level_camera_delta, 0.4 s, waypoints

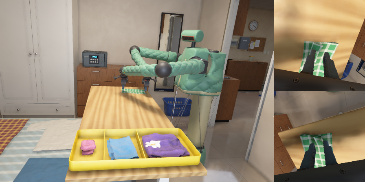R 119 490 1800, -2 87 49, 5 49 -87, 20. L -102 491 1812, -2 87 48, -4 -48 87, 20. Base. Camera 546, 2 28 96, 100 -7 0

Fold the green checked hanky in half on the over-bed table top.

R497505563446502498500 L498504547447502498500 B500500500
